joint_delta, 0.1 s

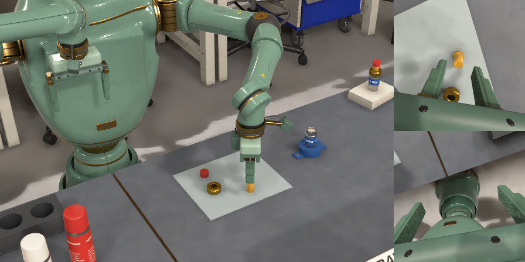R joints 133 32 -93 113 -96 112 -135, 399 -100 255, 0 0 -100, 0 -100 0, 110. L joints 107 36 -103 76 126 -98 131, 600 246 63, 0 1 -100, 88 -47 0, 38. Torso joints 254. Base. Camera 1660 -309 1004, -77 30 -56, 39 92 -3

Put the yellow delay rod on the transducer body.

L486502500502484515494500 B500500500
